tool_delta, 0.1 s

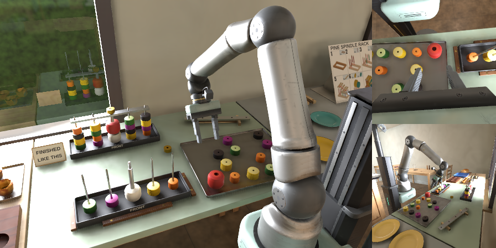R 80 570 816, 18 87 -47, -93 0 -36, 55. Base. Camera 718, 0 53 85, 100 -1 0

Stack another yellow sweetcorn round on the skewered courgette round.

R491459533500500500500 B500500500
